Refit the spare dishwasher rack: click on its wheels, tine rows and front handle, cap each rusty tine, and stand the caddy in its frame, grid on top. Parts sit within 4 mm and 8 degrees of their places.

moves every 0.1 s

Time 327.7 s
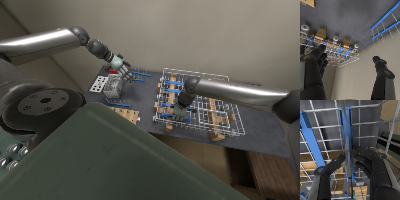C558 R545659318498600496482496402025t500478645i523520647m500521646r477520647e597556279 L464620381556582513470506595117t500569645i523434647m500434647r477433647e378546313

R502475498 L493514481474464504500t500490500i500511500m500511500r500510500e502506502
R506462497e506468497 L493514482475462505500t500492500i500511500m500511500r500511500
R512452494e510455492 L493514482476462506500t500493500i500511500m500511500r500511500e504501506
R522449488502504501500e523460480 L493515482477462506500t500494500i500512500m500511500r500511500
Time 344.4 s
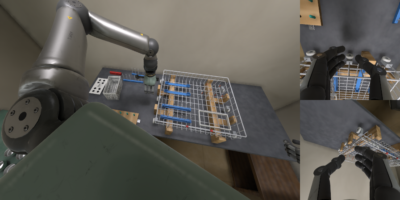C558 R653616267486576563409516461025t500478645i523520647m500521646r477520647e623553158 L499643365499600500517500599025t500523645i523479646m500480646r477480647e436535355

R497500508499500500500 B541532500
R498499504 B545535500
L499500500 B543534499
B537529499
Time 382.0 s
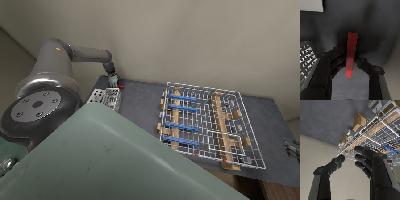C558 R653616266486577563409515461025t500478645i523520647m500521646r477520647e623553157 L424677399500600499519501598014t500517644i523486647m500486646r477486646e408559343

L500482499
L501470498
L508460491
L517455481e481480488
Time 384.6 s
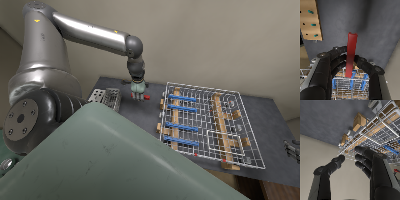C558 R653617266486577563409515461025t500478645i523520647m500521646r477520647e623553157 L484630340500600499518501598014t500517644i523486647m500486646r477486646e415535347

hold
hold
L499500500
hold
B500498500
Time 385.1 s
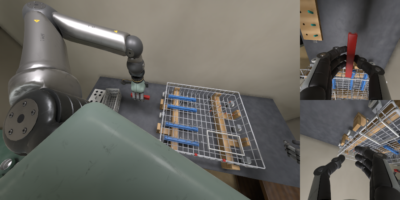C558 R653616266486577563409515461025t500478645i523520647m500521646r477520647e623553157 L484630340500600499518501598014t500517644i523486647m500486646r477486646e415535347

B499491500
B497482500
B495472500
B494464500
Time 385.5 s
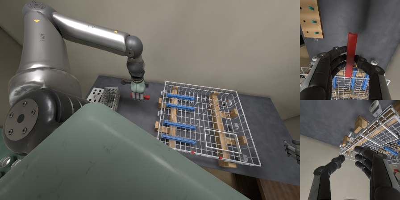C558 R653616265486577563409516461025t500478645i523520647m500521646r477520647e624553155 L485630340501600499518501598014t500517644i523486647m500486646r477486646e417535346

B492456500
B491449500
B490443500
B490440500
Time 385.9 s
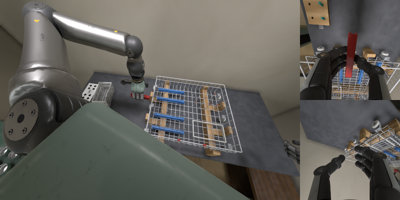C558 R653616266486577563409515461025t500478645i523520647m500521646r477520647e624553156 L484630340500600499518501598014t500517644i523486647m500486646r477486646e416535347

B489437500
B489436500
B489436500
B490438500
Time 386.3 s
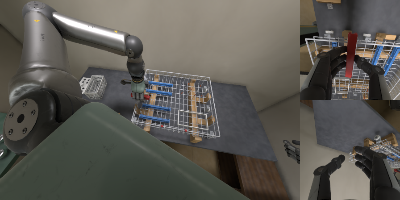C558 R653617266486576563409515461025t500478645i523520647m500521646r477520647e623553157 L484630340500600499518501598014t500517644i523486647m500486646r477486646e415535347

B490440500
B491444500
B491450500
B493458500
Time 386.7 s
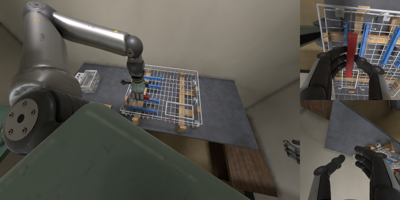C558 R653617266486576563409515461025t500478645i523520647m500521646r477520647e622553158 L484630341500600499518501598014t500517644i523486647m500486646r477486646e414535348

B494466500
B496474500
B497483500
B499492500
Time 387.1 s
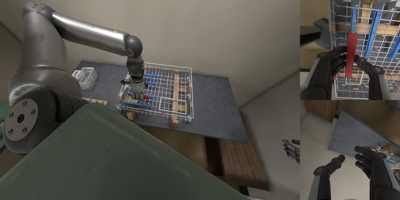C558 R652617267486576563409515461025t500478645i523520647m500521646r477520647e622553158 L484630341500600499518501598014t500517644i523486647m500486646r477486646e414535348

Lt500490497i500508497m500505499
hold
hold
hold
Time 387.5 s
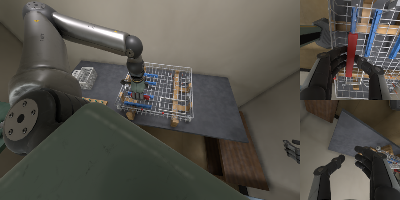C558 R653616266486577563409515461025t500478645i523520647m500521646r477520647e624553157 L484630340500600499518501598014t500517644i523487646m500486646r477486646e416535347

hold
L512499494
L524501489
L532502479
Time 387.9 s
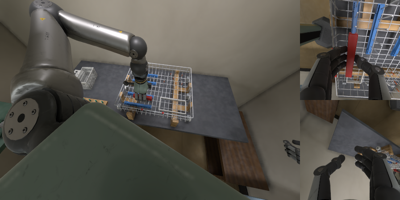C558 R653616266486577563409515461025t500478645i523520647m500521646r477520647e623553157 L490630338500600499518501598014t500517644i523487646m500486647r477486646e422534350

L533503470
L527504464e546495510
R498498499 L519505464
L512506474
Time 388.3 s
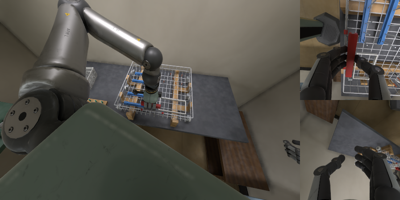C558 R653617266486577563409515461025t500478645i523520647m500521646r477520647e623553157 L502632324500600499518500598014t500517644i523487646m500486647r477486646e441533354

L507507486
L502505495
hold
hold
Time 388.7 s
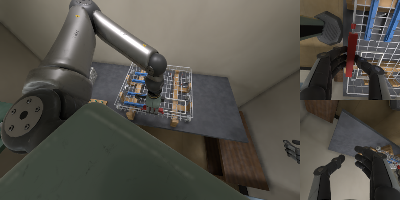C558 R653616266486577563409515461025t500478645i523520647m500521646r477520647e623553157 L504635320500600499518501598014t500517644i523487646m500486647r477486646e446534355

hold
L499499499
hold
L499500500
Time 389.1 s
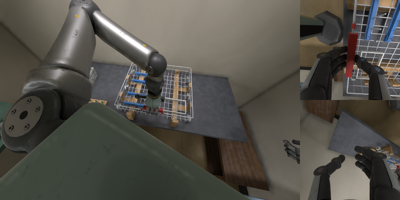C558 R653616266486576563409515461025t500478645i523520647m500521646r477520647e623553157 L504634320501600499518501598014t500517644i523487646m500486647r477486646e446534355

L498503501500499500500
L496506501
L496507501
L496507501499499500500
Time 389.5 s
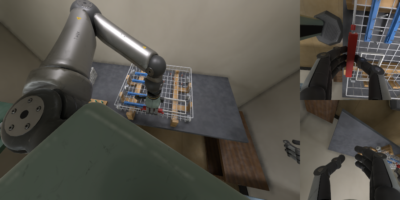C558 R653616266486577563409515461025t500478645i523520647m500521646r477520647e623553157 L504637321500600499517501598014t500517644i523487646m500486647r477486646e446536355

L497504500
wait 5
L498500500
hold
hold
hold
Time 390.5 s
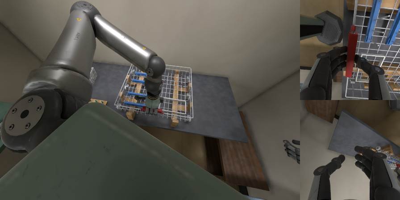C558 R653616266486577563409515461025t500478645i523520647m500521646r477520647e623553157 L503638321500600498517502599014t500517644i523487646m500486647r477486646e445537355

L498500500500500499500
L497500500500500498500
L498501500
L498503500
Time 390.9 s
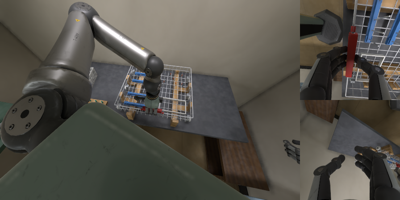C558 R653616266486577563409515461025t500478645i523520647m500521646r477520647e623553157 L503639321502600498517501599014t500517644i523487646m500486647r477486646e443537355

L499504500
L499505499
L499505499
L498505500
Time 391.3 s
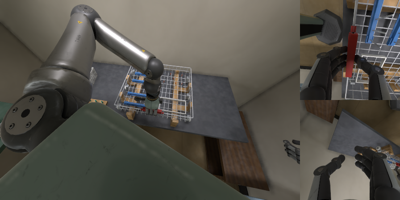C558 R653616266486576563409515461025t500478645i523520647m500521646r477520647e623553157 L503641321502600498517501599014t500517644i523487646m500486647r477486646e444539356

L498504500
L499504500
Lt500489496i500506497
L499501499
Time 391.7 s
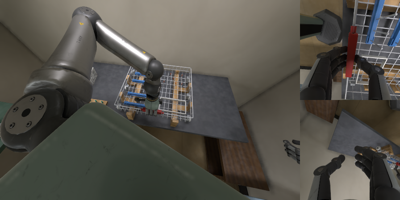C558 R653616266486577563409515461025t500478645i523520647m500521646r477520647e623553157 L503643321502600498517502599014t500517644i523487646m500486647r477486646e444540356

hold
hold
L498501500t500486494i500508497m500507497r500509496
L498504500t500474486i500515494m500513494r500515493
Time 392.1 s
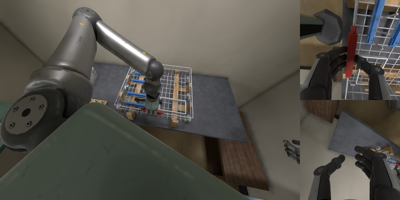C558 R653616266486576563409515461025t500478645i523520647m500521646r477520647e623553157 L503643321502600498517501599013t500517644i523486646m500486646r477486646e444541356

L499505500t500466478i500520491m500519491r500521490
L499505500t500465478i500521491
L499506500
L498508500i500521491m500519492r500521491
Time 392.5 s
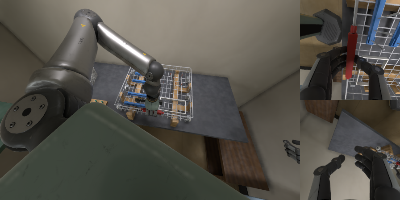C558 R653616266486576563409515461025t500478645i523520647m500521646r477520647e623553157 L503645321502600498517501599011t500515643i523487646m500487646r477486646e445542356

hold
L498507500
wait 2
L498503500
L498499500500500500500t500473485i500516494m500515494r500516494
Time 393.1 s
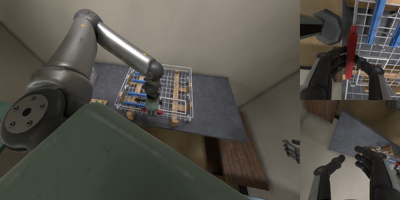C558 R653617266486576563409515461025t500478645i523520647m500521646r477520647e623553158 L503644321502600498517502599011t500516643i523487646m500487646r477486646e444542356

L498499500t500490496i500506498m500505498r500506498
Lt500501500i500500499m500500499r500500499
Li500499500m500499500r500499500
hold
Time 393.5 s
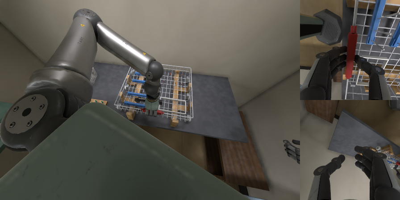C558 R653616266486576563409515461025t500478645i523520647m500521646r477520647e623553157 L503644321502600498517502599015t500518644i523485646m500485646r477485646e444542356

Lt500500499r500499500
Lt500502500i500498500m500498500r500498500
Lt500508500i500491500m500491500r500492500
Lt500511501i500488500m500489500r500491500
Lt500508501i500492500m500492500r500493500
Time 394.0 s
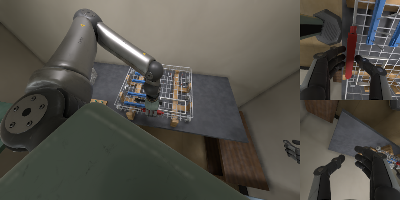C558 R653616266486577563409515461025t500478645i523520647m500521646r477520647e623553157 L503644321502600498517502599027t500523644i523478646m500478646r477479646e444542356

L499499499t500503501
hold
hold
L498496500
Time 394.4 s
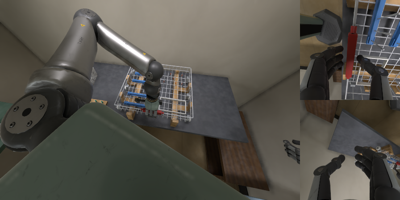C558 R653616266486576563409515461025t500478645i523520647m500521646r477520647e623553157 L503644321502600498517502599034t500526645i523475646m500475646r477475646e444542356

L498491501
L494484506
L489480514502498500500e480484497
L486481532506493498500e473485493
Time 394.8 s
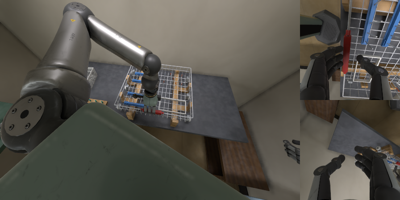C558 R653617266486576563409515461025t500478645i523520647m500521646r477520647e623553157 L500637326502600501515499599034t500526645i523475646m500475646r477475646e439537355

L483484547510488497500
L473486550511486496500
L461487546510486496500
L450490536508487496500
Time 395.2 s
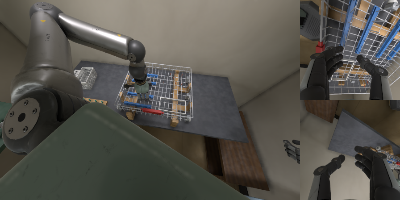C558 R653616266486576563409515461025t500478645i523520647m500521646r477520647e623553157 L487631347506599516494484599034t500526645i523475646m500475646r477475646e418536349

L443492528507487495500
L439495520504486496500
L437498514500486497500
L437502507497486497500
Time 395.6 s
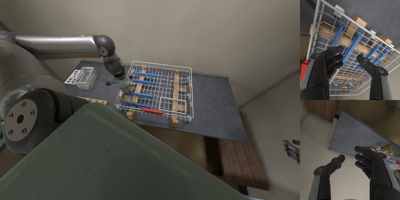C558 R653616266486576563409515461025t500478645i523520647m500521646r477520647e624553157 L461629355508598520472483595034t500526645i523475646m500475646r477475646e388546329

L438505499495486497500
L438506490492486499500e466518445
L440507483490487500500e475505451
L445507478489487501500e482493460
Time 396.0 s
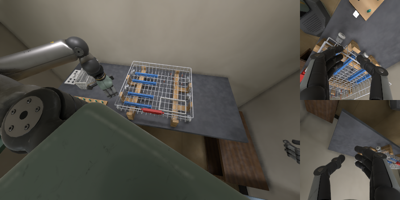C558 R653616266486577563409515461025t500478645i523520647m500521646r477520647e624553157 L434633350507599509453495588034t500526645i523475646m500475646r477475646e372555304

L453507476489488501500e487485469
L465505483491491501500e492483481
L475504491494494501500e496487490
L487502496497497501500e498493496
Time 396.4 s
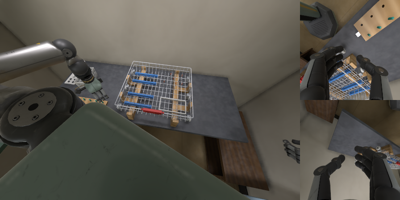C558 R653616266486577563409515461025t500478645i523520647m500521646r477520647e624553158 L420635344505600498443505582034t500526645i523475646m500475646r477475646e369549293

L495501498
hold
L500499499500500500500
Lt500501500r500499501
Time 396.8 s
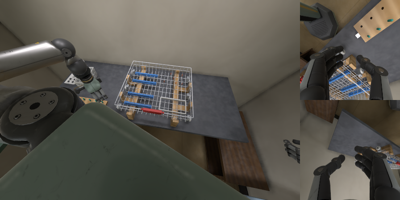C558 R653616266486577563409515461025t500478645i523520647m500521646r477520647e624553157 L419634343505600498442505582034t500526645i523475646m500475646r477475646e368547293

Lt500508503i500488503m500493503r500488503
Lt500523505i500464503m500478505r500464503
Lt500539503i500445496m500462503r500444495
Lt500539499i500442486m500459498r500441486
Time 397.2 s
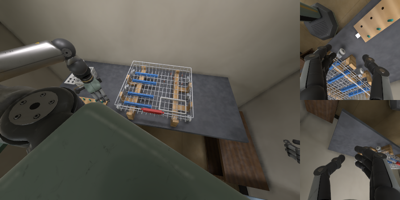C558 R653616266486577563409515461025t500478645i523520647m500521646r477520647e624553157 L419634343505600498442505582084t500550650i523435649m500448651r477435649e368547293

Lt500532495i500459484m500470495r500459484
hold
Li500488491m500494498r500487491
Lt500505498i500491493r500491493
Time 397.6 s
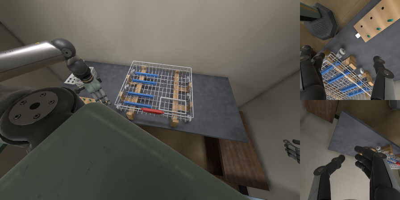C558 R653616266486577563409515461025t500478645i523520647m500521646r477520647e624553157 L419634343505600498442505582126t500573646i523403634m500426647r477402633e368547293

Lt500503499r500493494
L498500500t500497500m500502500
L488503503500497500500t500493500m500506500e498493496
L475507506499493500500t500489500i500499499m500509500e498485494
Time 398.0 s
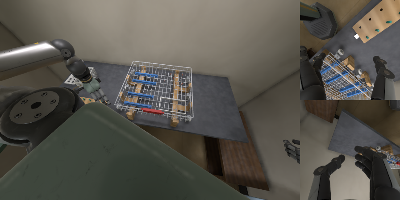C558 R653616266486577563409515461025t500478645i523520647m500521646r477520647e624553157 L416636345505600498440505580122t500570645i523398630m500430647r477398629e368547293

L463511509499490499500t500489500m500510500e499478492
L455514513500488499500t500491500m500510500e500480493
L449516514500486500500t500493500m500511500e501491497
L448515515500486500500t500494500m500511500e500499499
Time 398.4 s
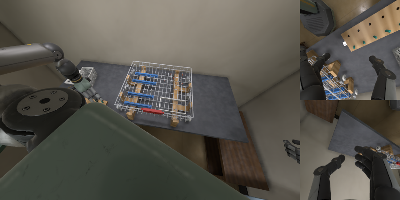C558 R653616266486577563409515461025t500478645i523520647m500521646r477520647e624553157 L396642350506600497426506567099t500559646i523398629m500443647r477397629e368539290

L446516515500486500500t500495500m500511500e500502502
L447516515499486500500t500494500m500511500e502504509
L447517515499485500500t500493500m500511500e503506513
L446517515499485500500t500493499m500511500e504508517
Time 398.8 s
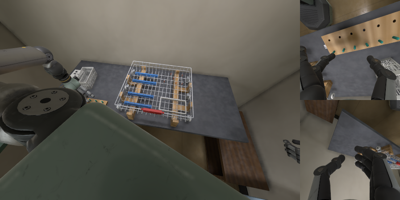C558 R653616266486577563409515461025t500478645i523520647m500521646r477520647e624553157 L372650357508600497413508549081t500553646i523398629m500455647r477397629e369541294

L446516515500485500500t500492499m500511500
L447517514500486500500t500492500m500512500
L448518513499486500500t500491500m500512500
L450518513499486501500t500491500m500512500
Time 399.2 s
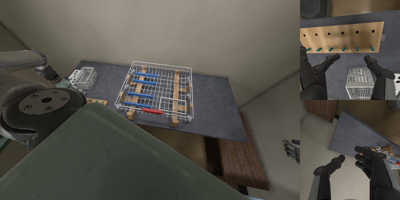C558 R653616266486577563409515461025t500478645i523520647m500521646r477520647e624553157 L350658364509600497405510529059t500545645i523398629m500469647r477397629e374547306

L457517511499488501500t500491500m500512500
L465515509500490501500t500491500m500506500
L476511506500495501500t500490500m500505500
L485508502t500489500
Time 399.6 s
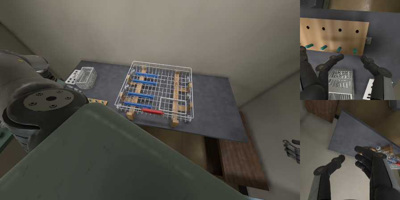C558 R653616266486577563409515461025t500478645i523520647m500521646r477520647e624553157 L337664367509600497402510518041t500535645i523398629m500477647r477397629e382556319

L493505500t500488500
Lt500496499m500507498r500500501
Lt500484495i500503503m500525490r500502502
Lt500498500i500499500m500499500r500500501
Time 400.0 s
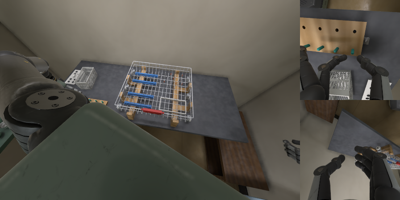C558 R653616266486577563409515461025t500478645i523520647m500521646r477520647e624553157 L335665367509600497402509518016t500524644i523398630m500490643r477398630e383557321

Lt500498500m500498501
Lt500501502i500499499m500486505
hold
Lm500495501
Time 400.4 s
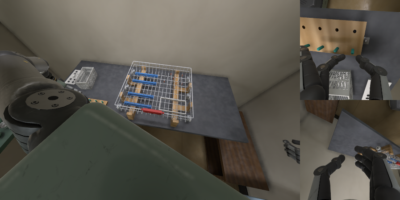C558 R653616266486577563409515461025t500478645i523520647m500521646r477520647e624553157 L335665367509600497402509518027t500524645i523399631m500480647r477397629e383557321

L501499498i500498498m500498500
L502499498i500497497
hold
hold
hold
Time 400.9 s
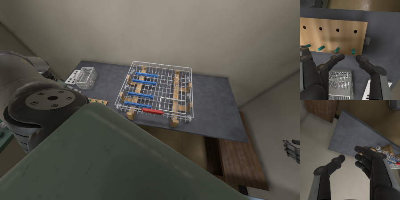C558 R653616266486577563409515461025t500478645i523520647m500521646r477520647e624553157 L336665367509600497402509518027t500523645i523399631m500479647r477397629e382557320

L498508498t500499500i500498498m500502500
L498516497501499500500t500492498i500499499m500511497r500502502
L499516497t500498500i500498498m500501500r500500499
L499512498t500493498i500498498m500509497r500501501
